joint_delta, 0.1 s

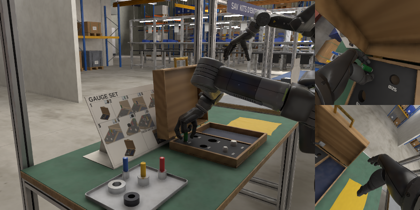R joints 7 131 26 101 -60 68 -152, 436 -334 389, 0 0 -100, 100 0 0, 96, tips 15 -12 123, 21 106 124, 4 106 125, -13 107 122, -28 104 102. L joints 112 7 -116 91 72 -86 125, 541 29 60, 3 0 -100, -78 -63 -3, 36, tips 15 -22 125, 24 -72 125, 6 -72 125, -10 -40 66, -21 -39 59. Torso joints 215. Base. Camera 44 1071 473, 51 -83 -23, -85 -53 0

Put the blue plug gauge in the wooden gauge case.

L513506511504510490489500t500500500i500500500m500500500r500500499l500500500
